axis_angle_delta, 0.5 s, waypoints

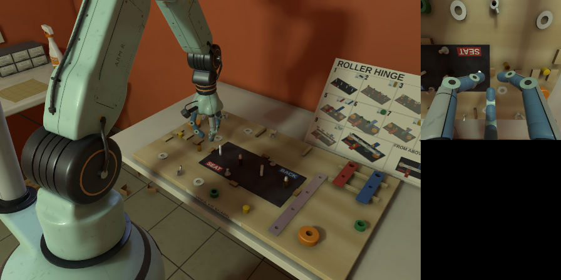R 429 89 102, 0 -1 -100, 53 85 -1, 27, tips 0 -21 146, 19 11 146, -19 11 147. Base. Camera -188 -453 650, 62 54 -57, 64 -77 -4

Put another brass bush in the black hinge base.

position: -0.4 4.2 -2.9; rotation: 0.86 0.04 0.51 0.9; gripper: 2.8; thumb: 0.0 0.0 0.0; index: 0.0 0.0 0.0; middle: 0.1 0.0 -0.1
base: 0.0 0.0 0.0
